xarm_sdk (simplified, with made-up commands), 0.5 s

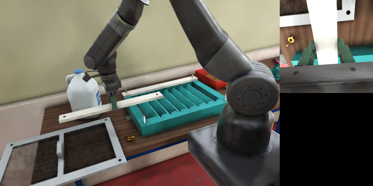R 439 327 118, 0 0 -100, 100 -1 0, 42. Base. Camera -301 420 533, 86 -25 -45, -33 -94 -9
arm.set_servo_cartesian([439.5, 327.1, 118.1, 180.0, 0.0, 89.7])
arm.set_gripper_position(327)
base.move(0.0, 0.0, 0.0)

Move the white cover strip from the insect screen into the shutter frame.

arm.set_servo_cartesian([404.7, 187.9, 118.7, 180.0, 0.0, 90.2])
arm.set_gripper_position(249)
base.move(0.0, 0.1, 0.0)
